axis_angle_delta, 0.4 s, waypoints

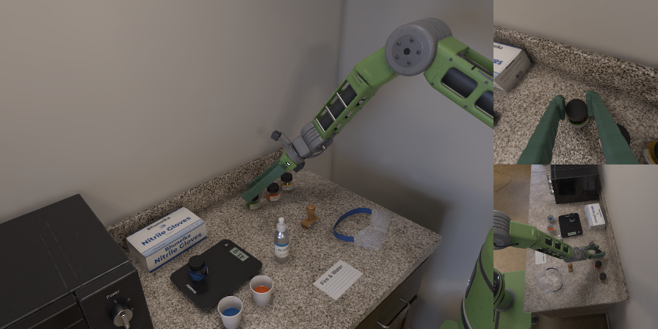R 877 157 66, 57 37 -73, 54 -84 0, 42. Camera 58 807 783, 68 -53 -50, -64 -77 -5

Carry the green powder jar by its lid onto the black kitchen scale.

rotation: 0.37 0.81 0.46 0.4; gripper: 3.2
